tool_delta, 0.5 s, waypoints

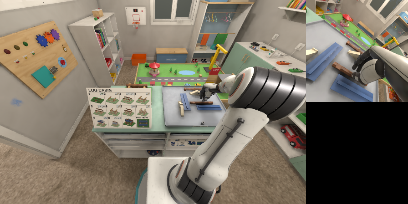R 426 622 599, 0 100 0, 0 0 100, 8, tips 21 52 177, 34 81 178, 9 81 178, -14 57 94, -30 55 85. Base. Head 0 48. Camera 692, 0 74 67, 100 0 0

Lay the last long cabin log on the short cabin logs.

R500500520500500500501t500500500i500500500m500500500r500500500l500500500 B500500500 E499500
